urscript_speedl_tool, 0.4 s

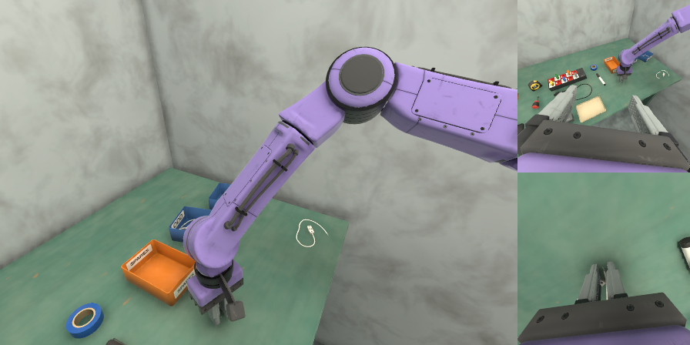R -80 523 307, -1 100 0, -75 -1 -66, 16. L 39 138 -58, -53 52 67, 84 19 52, 94. Camera 540, 0 51 86, 100 0 0

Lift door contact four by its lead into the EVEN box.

speedl(in_tool([-0.027, 0.003, 0.010, 0.01, 0.00, 0.00]), a=5) # right
rq_move(212) # right
speedl(in_tool([0.000, 0.000, 0.000, 0.00, 0.00, 0.00]), a=5) # left
rq_move(0) # left
